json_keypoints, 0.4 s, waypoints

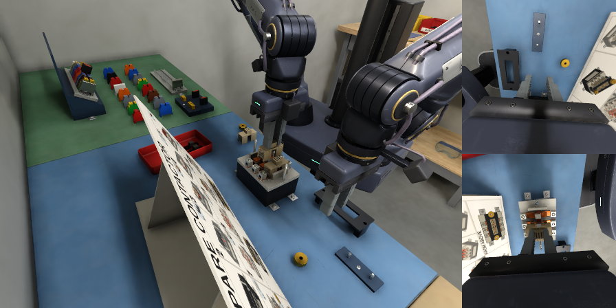R 418 49 138, 0 0 -100, -99 16 0, 17. L 448 234 107, 0 0 -100, 99 -16 0, 31. Camera 834 342 479, -55 -56 -61, -74 67 5
{"right": {"points": [418.3, 49.1, 257.5, 436.5, 45.8, 137.5, 400.0, 51.7, 137.5]}, "left": {"points": [447.9, 233.8, 227.2, 473.6, 229.5, 107.3, 423.2, 237.6, 107.1]}}

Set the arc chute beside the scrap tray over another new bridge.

{"right": {"points": [418.6, 49.2, 248.1, 434.5, 46.3, 128.1, 402.8, 51.5, 128.1]}, "left": {"points": [448.0, 233.9, 227.1, 473.7, 229.7, 107.2, 423.4, 237.8, 107.0]}}
